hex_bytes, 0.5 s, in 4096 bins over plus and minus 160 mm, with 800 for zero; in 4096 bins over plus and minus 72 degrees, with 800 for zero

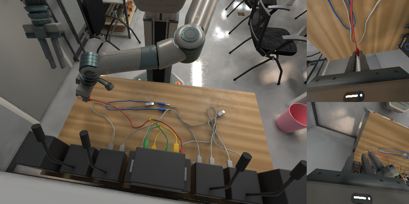R -422 492 493, 2 91 -42, 100 0 4, 30. L -322 615 402, -42 90 8, -19 0 -98, 13. Base. Camera 693, 0 85 52, 100 0 0

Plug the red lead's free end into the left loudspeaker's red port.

800800800800800800C449ED5843157E78047C6FFA800800800
